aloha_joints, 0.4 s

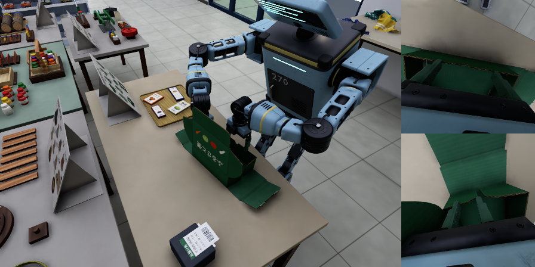R joints 107 27 -102 87 86 -75 -30, 533 -134 86, 1 0 -100, -100 -1 -1, 35. L joints 99 13 -92 99 77 -87 85, 419 -3 91, -1 0 -100, 2 100 0, 110. Torso joints 445. Base. Camera 1051 528 888, -45 -58 -68, -79 62 -1
[1.721, 0.232, -1.611, 1.722, 1.338, -1.518, 1.485, 1.00, 1.872, 0.477, -1.773, 1.510, 1.502, -1.317, -0.531, 0.32, 0.445, 0.000, 0.000, 0.000]

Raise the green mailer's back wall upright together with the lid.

[1.723, 0.223, -1.619, 1.709, 1.331, -1.525, 1.491, 1.00, 1.865, 0.504, -1.776, 1.584, 1.492, -1.323, -0.483, 0.64, 0.444, 0.000, 0.000, 0.000]
